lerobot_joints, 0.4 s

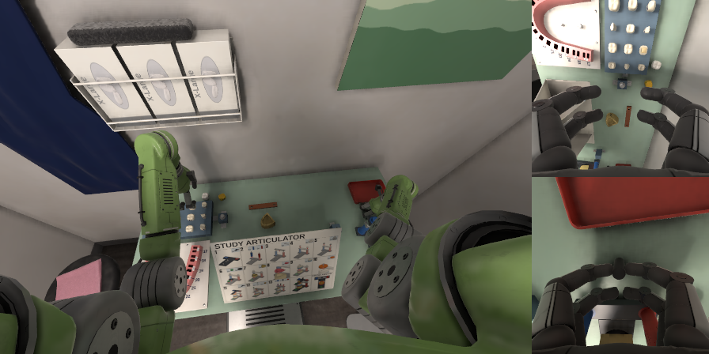R joints 47 10 45 18 26 -87 75, 405 -540 819, 0 0 -100, -12 -99 0, 12, tips 18 -15 130, 18 13 131, -18 11 129, -18 -10 130. L joints 3 -28 91 50 119 149 -62, 463 218 1066, 0 0 -100, 100 4 0, 49, tips 18 32 130, 18 -32 131, -18 -32 130, -18 32 131. Torso joints 838. Base. Head -7 56. Camera 104 -10 1673, 56 -7 -83, -12 -99 0
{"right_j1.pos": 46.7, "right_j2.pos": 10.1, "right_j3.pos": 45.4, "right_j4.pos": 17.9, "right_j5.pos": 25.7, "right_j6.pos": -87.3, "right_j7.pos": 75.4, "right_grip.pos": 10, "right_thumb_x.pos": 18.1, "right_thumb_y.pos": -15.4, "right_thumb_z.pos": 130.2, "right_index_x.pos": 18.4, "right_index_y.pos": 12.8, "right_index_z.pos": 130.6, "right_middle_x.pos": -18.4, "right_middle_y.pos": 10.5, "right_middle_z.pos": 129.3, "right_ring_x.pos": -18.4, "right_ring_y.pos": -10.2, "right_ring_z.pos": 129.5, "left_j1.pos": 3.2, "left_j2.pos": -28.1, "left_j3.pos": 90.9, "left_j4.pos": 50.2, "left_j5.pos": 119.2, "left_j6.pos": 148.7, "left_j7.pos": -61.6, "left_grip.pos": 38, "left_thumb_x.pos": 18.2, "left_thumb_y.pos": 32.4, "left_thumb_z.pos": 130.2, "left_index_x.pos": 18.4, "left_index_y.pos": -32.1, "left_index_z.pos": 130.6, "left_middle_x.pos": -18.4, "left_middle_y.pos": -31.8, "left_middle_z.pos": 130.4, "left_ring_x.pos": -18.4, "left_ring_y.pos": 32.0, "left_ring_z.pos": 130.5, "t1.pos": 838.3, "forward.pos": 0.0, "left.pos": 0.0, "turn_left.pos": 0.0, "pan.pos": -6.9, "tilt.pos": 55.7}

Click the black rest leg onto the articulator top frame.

{"right_j1.pos": 46.8, "right_j2.pos": 7.7, "right_j3.pos": 49.9, "right_j4.pos": 18.5, "right_j5.pos": 27.1, "right_j6.pos": -90.9, "right_j7.pos": 75.8, "right_grip.pos": 0, "right_thumb_x.pos": 18.1, "right_thumb_y.pos": -5.0, "right_thumb_z.pos": 125.0, "right_index_x.pos": 18.4, "right_index_y.pos": -2.0, "right_index_z.pos": 122.9, "right_middle_x.pos": -18.4, "right_middle_y.pos": -1.2, "right_middle_z.pos": 123.5, "right_ring_x.pos": -18.4, "right_ring_y.pos": 1.6, "right_ring_z.pos": 122.8, "left_j1.pos": 3.2, "left_j2.pos": -28.2, "left_j3.pos": 91.0, "left_j4.pos": 50.3, "left_j5.pos": 119.2, "left_j6.pos": 148.7, "left_j7.pos": -61.6, "left_grip.pos": 38, "left_thumb_x.pos": 18.2, "left_thumb_y.pos": 32.4, "left_thumb_z.pos": 130.2, "left_index_x.pos": 18.4, "left_index_y.pos": -32.2, "left_index_z.pos": 130.5, "left_middle_x.pos": -18.4, "left_middle_y.pos": -31.8, "left_middle_z.pos": 130.3, "left_ring_x.pos": -18.4, "left_ring_y.pos": 31.7, "left_ring_z.pos": 130.4, "t1.pos": 838.3, "forward.pos": 0.2, "left.pos": 0.0, "turn_left.pos": 0.0, "pan.pos": -6.8, "tilt.pos": 55.7}
